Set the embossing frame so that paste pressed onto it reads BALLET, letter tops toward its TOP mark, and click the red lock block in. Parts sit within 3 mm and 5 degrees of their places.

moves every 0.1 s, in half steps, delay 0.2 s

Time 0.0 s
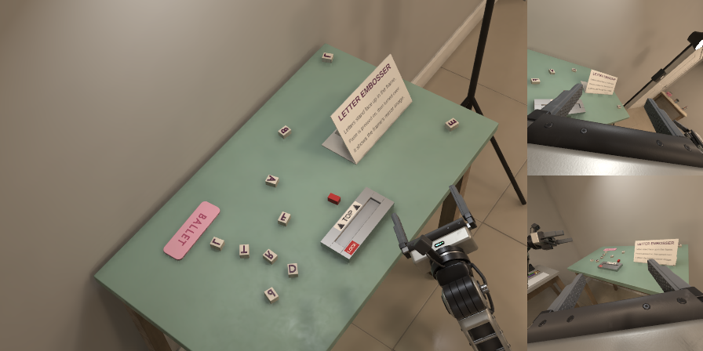C553 R635798494401509505505502600110e727847462 L547786442483511598589459520110e592838364

hold
B501500503
B503500511
B505500522
B508500534
L499500498 B511500544
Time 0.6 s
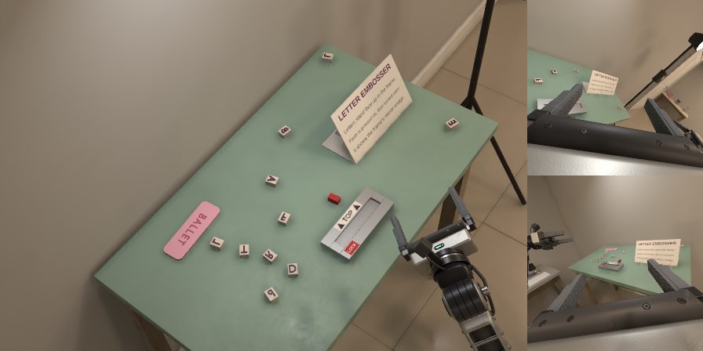C553 R633798494400509503503502600110e726847463 L546786440481511597588459522110e592838363

R497500499 B513501553
B515501561
L499500498 B516501568
B518501573
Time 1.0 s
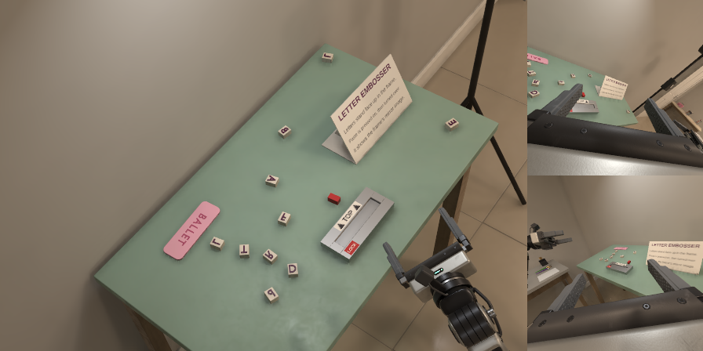C553 R618798490401509489489502599110e716847472 L540786425467511594585459534110e596838356

B519501577
L499502498 B519502580
B519502581
B519502579
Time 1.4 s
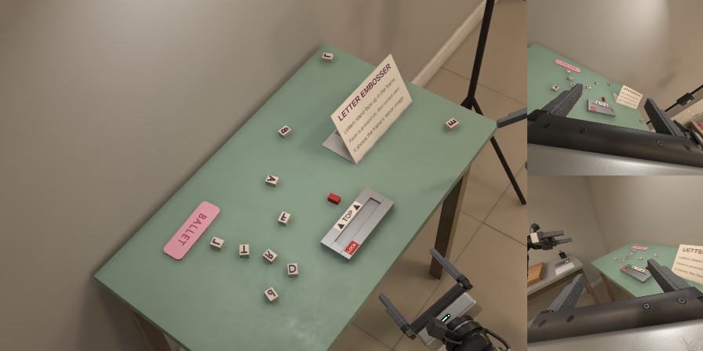C553 R596798481406509468468502595110e696847485 L535786400448511584575459552110e604838346

B518501576
B517501572
B516501566
R500500500 B515501559
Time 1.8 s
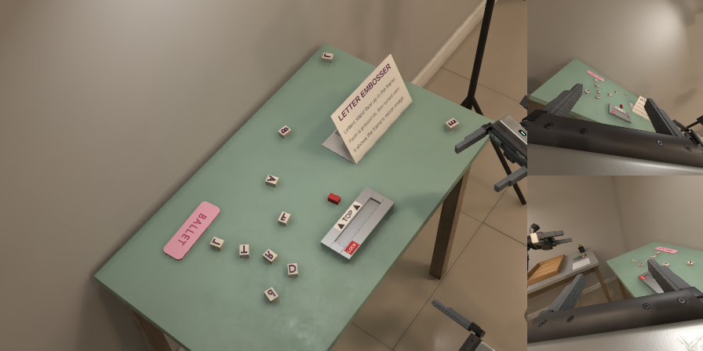C553 R576798467416509447447502585110e673847493 L535786373430511570561459568110e615838337

L499500503 B512500551
B510500541
B507500531
R501500502 B505500520
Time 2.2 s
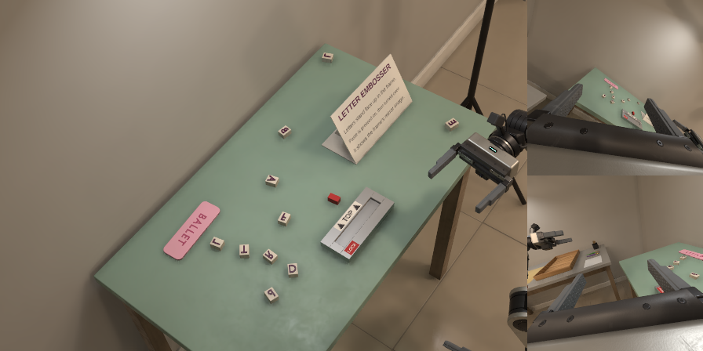C553 R564798453426509433433502574110e653847496 L539786355419511557549459577110e625838332

L498500501
L499498503 B506500496
R501500502 B516500484
B530500471
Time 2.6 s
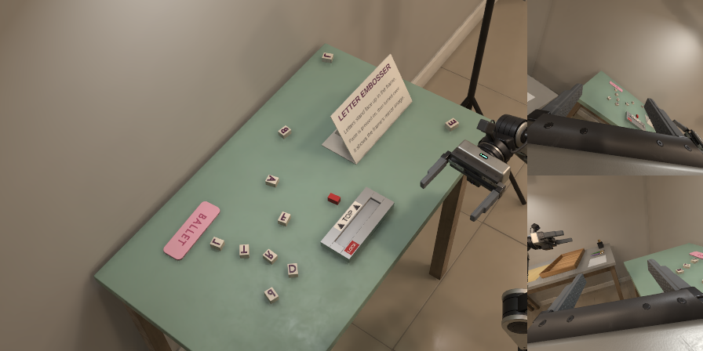C553 R561798449429509430430502571110e646847496 L541786350416511553545459579110e629838330

L495504504 B542499460
B551498451
R499502503 L497500503 B558497444
B563496439
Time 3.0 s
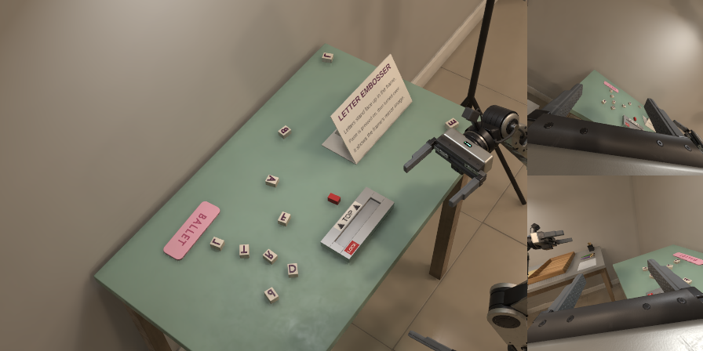C553 R551797461423509437437502578110e641847499 L521786364421511561552459575110e611838335

B566496436
B565496437
B561497441
B554497447
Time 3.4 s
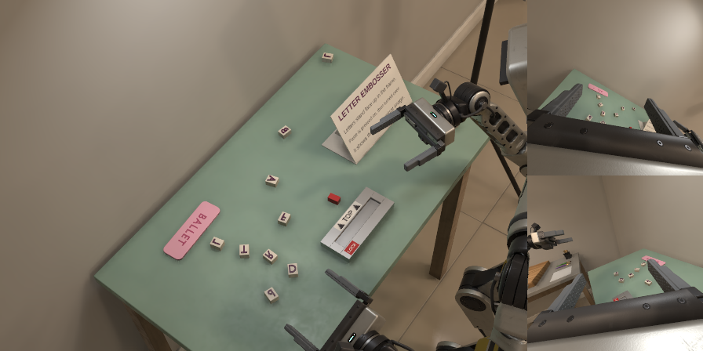C553 R534798488413509452452502588110e630847508 L486786398434511574565459564110e571838352

R502498499 B545498455
B535498465
L503500497 B524499476
B511500489
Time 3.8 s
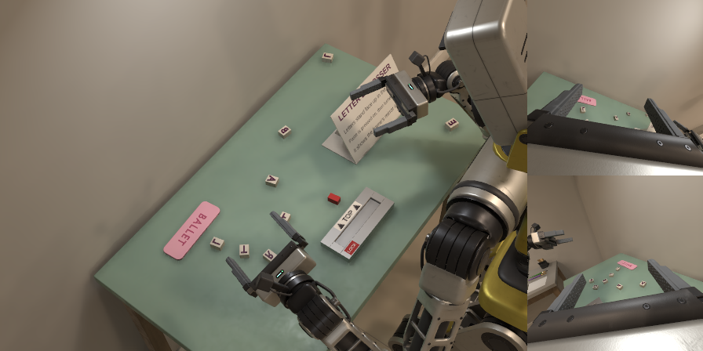C553 R523798512407509466466502594110e622847518 L463786430446511583574459554110e538838373

R501498496 L502498495
R501498496
hold
hold
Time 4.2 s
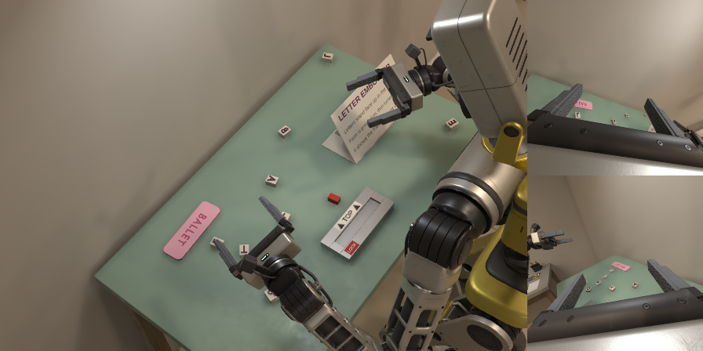C553 R522797516406509468468502595110e619847521 L460786436448511585575459551110e530838380

hold
hold
R492506507502506495460
R479514518502516489460
R461528533505528479460
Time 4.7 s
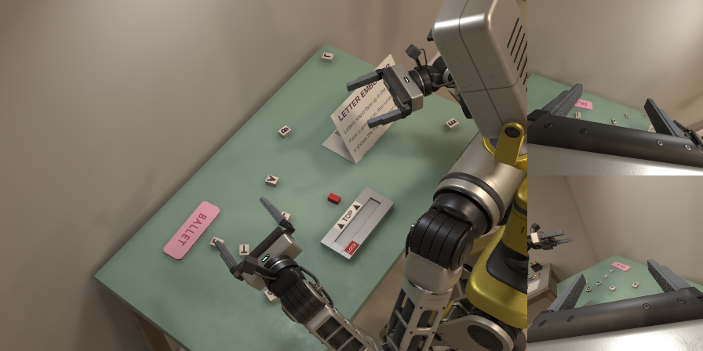C553 R522798516406509468468502595110e619847520 L460786436448511585575459551110e530838379

R447538547506540468467
R442542551504544464500
R441540549502544465500e424482512
R446534540499540468500e454452603
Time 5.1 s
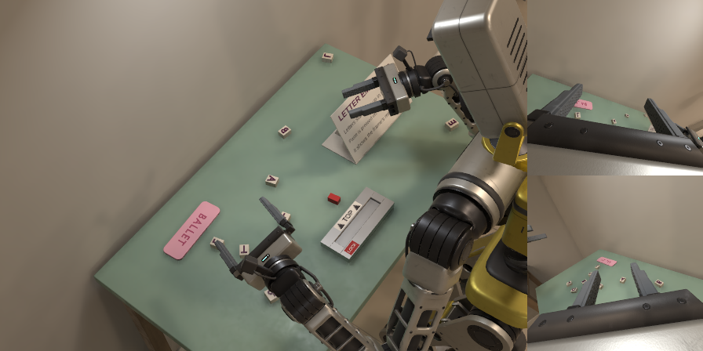C553 R514803523404524487487502599044e610847520 L460786436448511585575459551110e530838379

R457528534497534473500e480416671
R467530539496530478500e482404653
R469528539496528478500e467418592
R459532540493532475500e446436545
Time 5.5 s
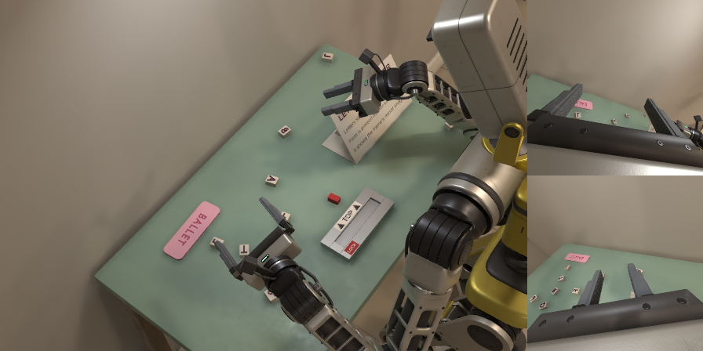C553 R503810531412545514516501599044e599837538 L460786436448511585575459551110e530838379

R443542550489542468500e417442512
R435556557483548464500e406436499
R435570555479548465500e414430497
R440586551478546469500e428430494
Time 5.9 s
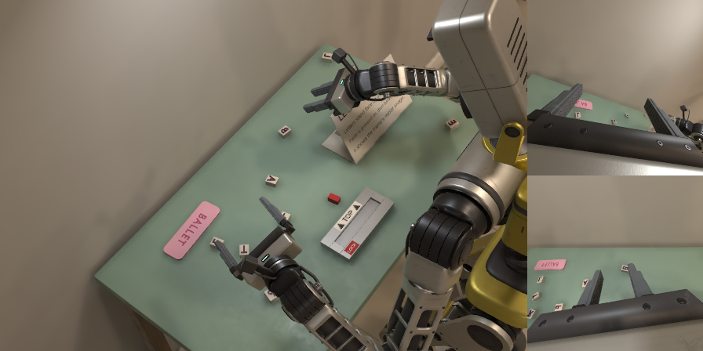C553 R494818541428562532541501591044e588822551 L460786436448511585575459551110e530838379

R450608543481538477500e444442492
R463612532486528484500e457460488
R481586517490514491500e476478492
R493550505495504498500e490490497
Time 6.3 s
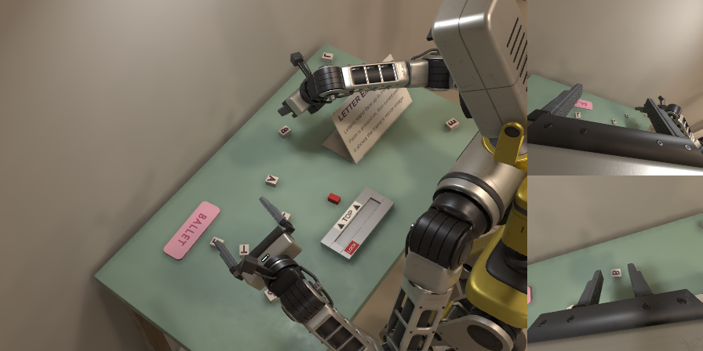C553 R481836551457580541569500573044e572808549 L460786436448511585575459551110e530838379

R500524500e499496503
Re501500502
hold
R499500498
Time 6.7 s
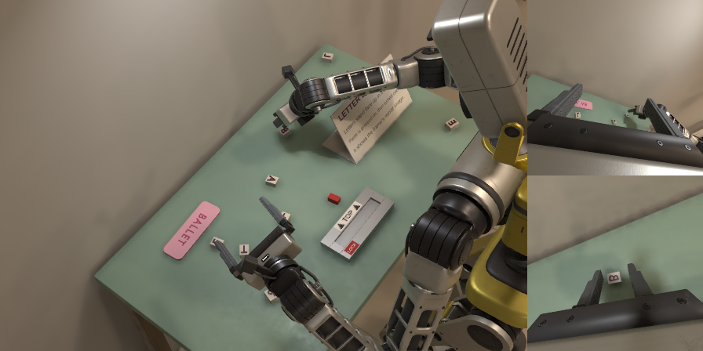C553 R478848554463584541574500567044e569804548 L460785436448511585575459551110e530838379

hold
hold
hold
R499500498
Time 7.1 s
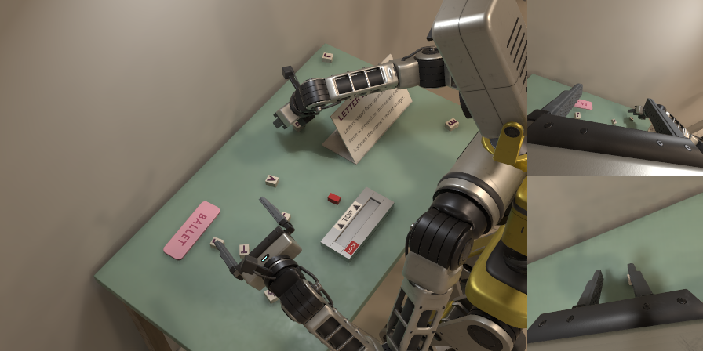C553 R478849554463584540574500568044e569805548 L460786436448511585575459551110e530838379

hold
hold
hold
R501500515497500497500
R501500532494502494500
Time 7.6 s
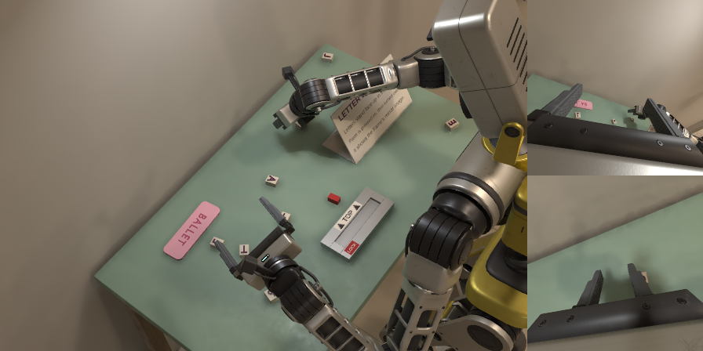C553 R478849554463584540574500568044e569805548 L460786436448511585575459551110e530838379

R507500549488502490500
R516502552484500485500
R538502529481500483500
R551502495481500483500
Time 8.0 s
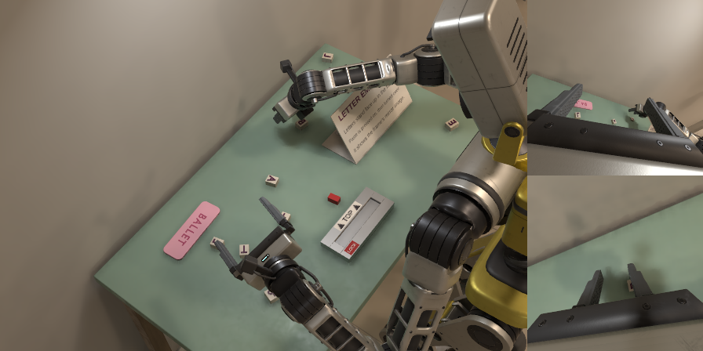C553 R478849560467587536574500567044e568803549 L460786436448511585575459551110e530838379

R548500479485500486500
R535502479490500491500
R519502487
hold
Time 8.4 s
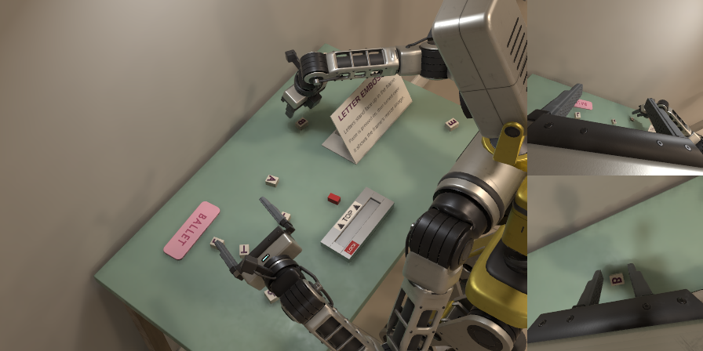C553 R487849561477594525574500567044e572802552 L460786436448511585575459551110e530838379

hold
hold
R496510495500502500500
R492522490500504500500
R495528491
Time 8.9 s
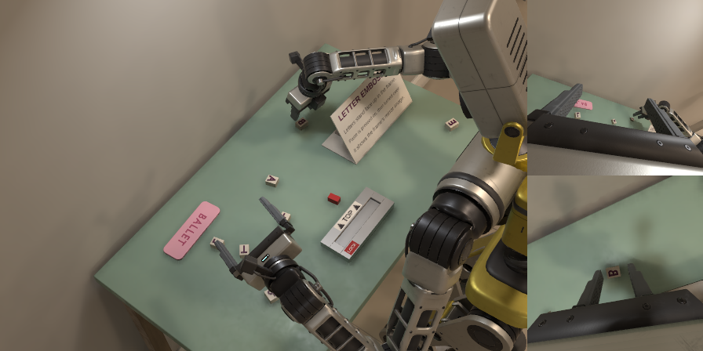C553 R490849560479595523574500567044e573803553 L460786436448511585575459551110e530838379

R499526496
R501520502
R500512500
R499506498
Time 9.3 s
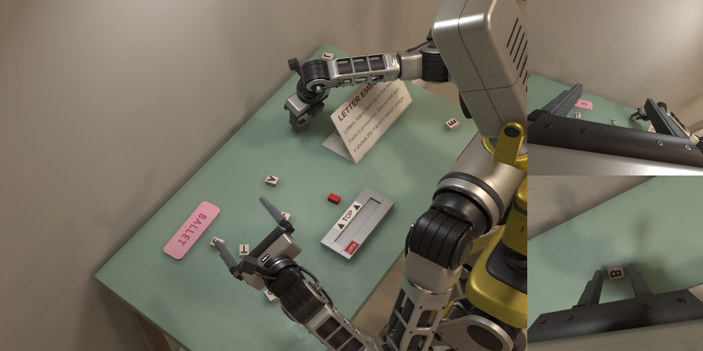C553 R489854558480595524575500566044e572804551 L460786436448511585575459551110e530838379

hold
hold
R500500500500500500478
hold
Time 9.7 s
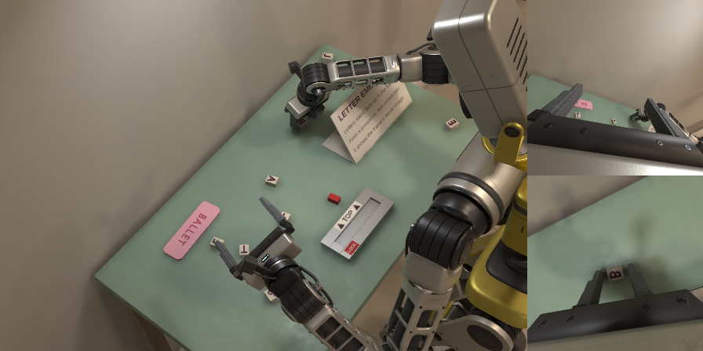C553 R489856558480595524575500566044e572805551 L460786436448511585575459551110e530838379

hold
hold
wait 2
R501486502
R499468498
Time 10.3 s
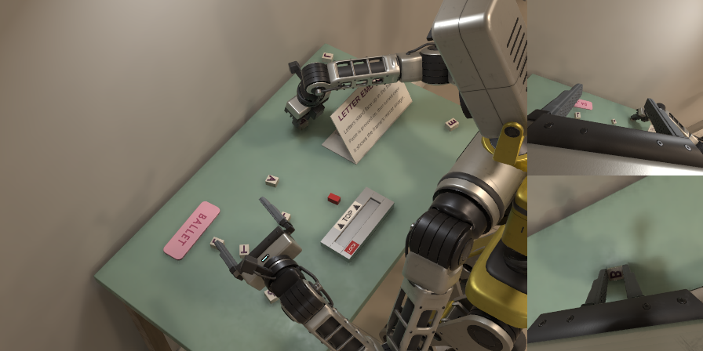C553 R489856558480595524575500566027e572805551 L460786436448511585575459551110e530838379

R495440487500494500500
R491418469500486500500
R482402443500474500500
R476406415499462498500
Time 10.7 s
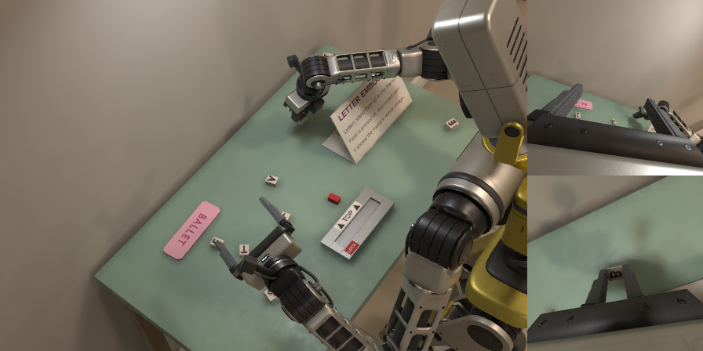C553 R488847556479595523573500568027e571803552 L460786436448511585575459551110e530838379

R474426399499454498500
R477452394500450500500
R485478397500450500500
R493494403500450500500
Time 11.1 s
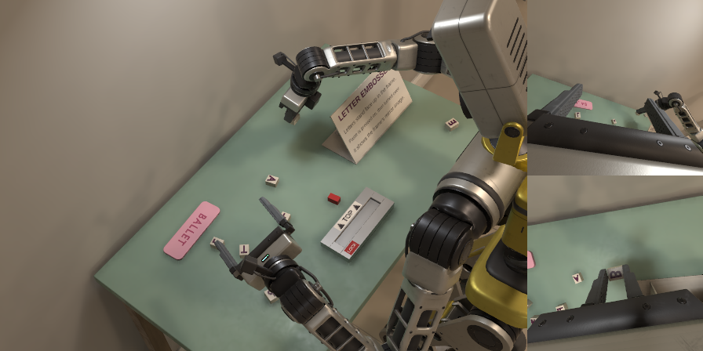C553 R483829538474595516551500586027e566795550 L460786436448511585575459551110e530838379

R503500408498448501500e490514483
R512502415498448501500
R525500421500450500500
R536500428500450500500
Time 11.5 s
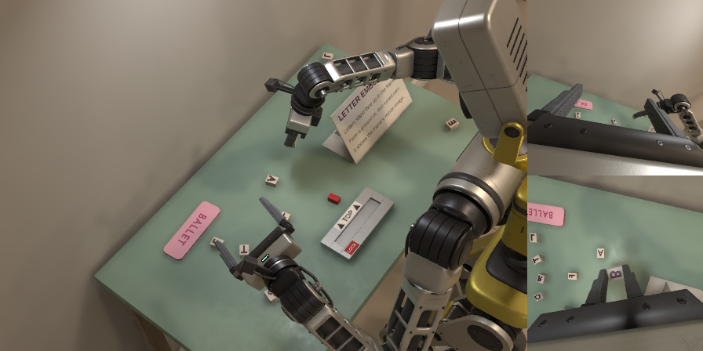C553 R483828518469595505515500599027e562795546 L460786436448511585575459551110e530838379

R551500435499450498500
R563500444499450498500
R574500452499450498500
R585502457499450498500
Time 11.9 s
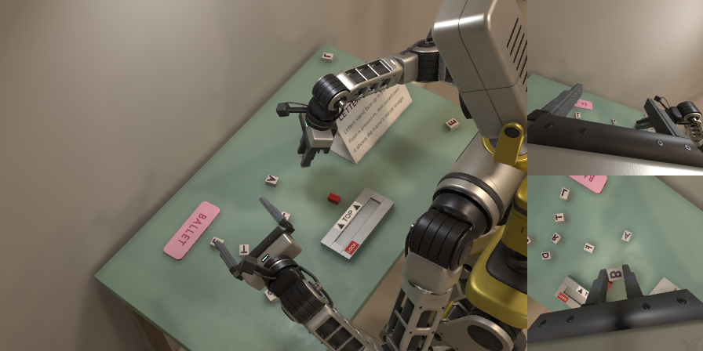C553 R492828503469595494478499598027e563797546 L460786436448511585575459551110e530838379

R595504462499450498500
R601510466500450500500
R600530471499452498500e547532526
R595554475499456498500e554544519
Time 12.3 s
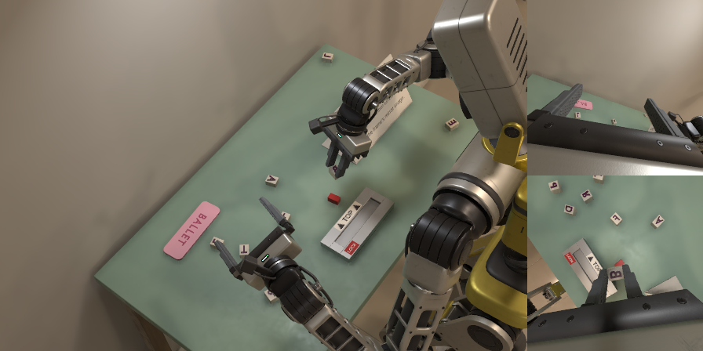C553 R510828494474595483444499583027e570800552 L460786436448511585575459551110e530838379

R572574483499468498500
R545582490499480498500
R520566497
R506542500500498500500
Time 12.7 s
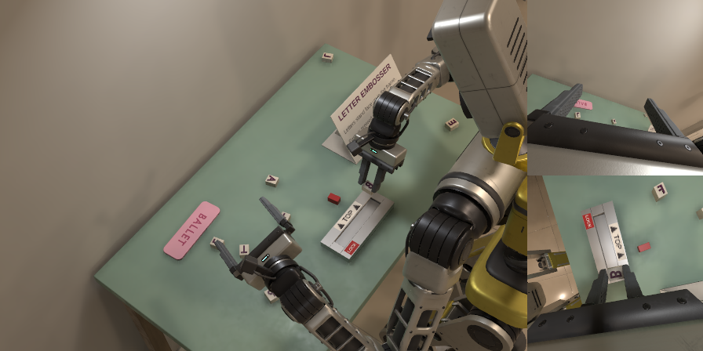C553 R528840489480595476423500564027e580808556 L460786436448511585575459551110e530838379

R500520500
hold
hold
hold
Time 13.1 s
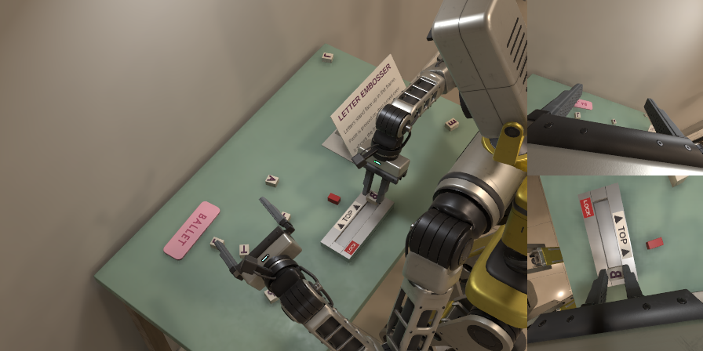C553 R529848489481595476422500562027e585813556 L460786436448511585575459551110e530838379

hold
hold
R501498502
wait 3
R500502500
R499508498
R499512498
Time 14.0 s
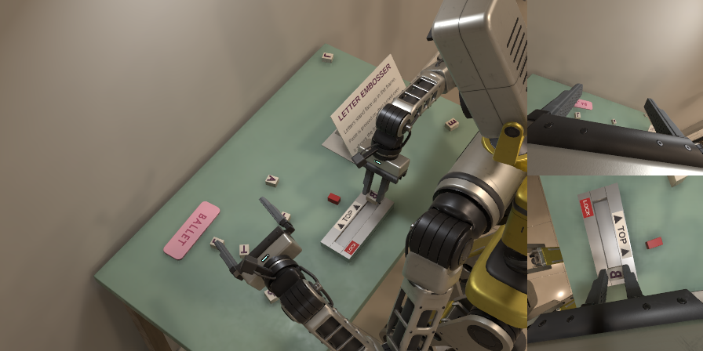C553 R529848489481595476422500562027e585813556 L460786436448511585575459551110e530838379

R499512498
R499510498
R501512497
R501512497500498500500
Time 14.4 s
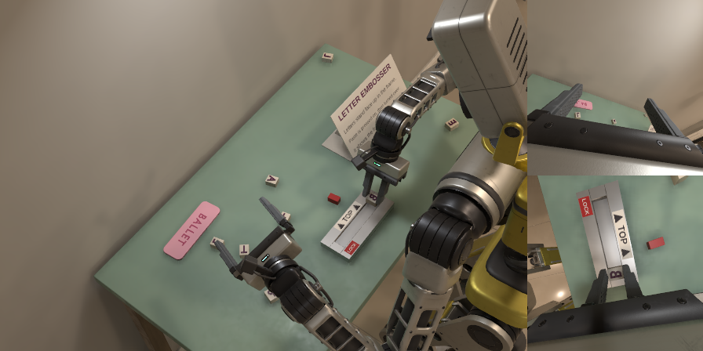C553 R529850489481595476422500562027e585813556 L460786436448511585575459551110e530838379

R500510500
R500508500
R500508500
R501508502
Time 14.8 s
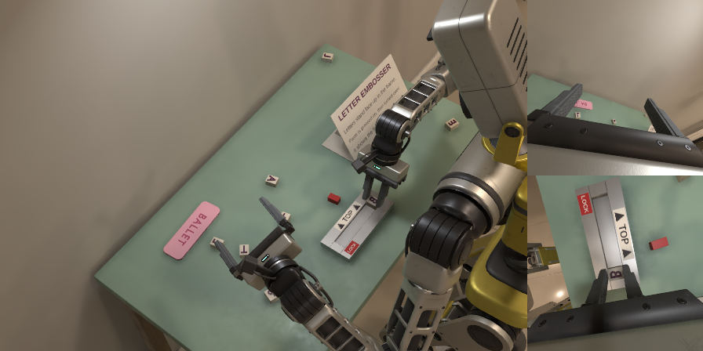C553 R529852488481595476421500562027e586814556 L460786436448511585575459551110e530838379

R503510501
R500500500500500500500
hold
hold
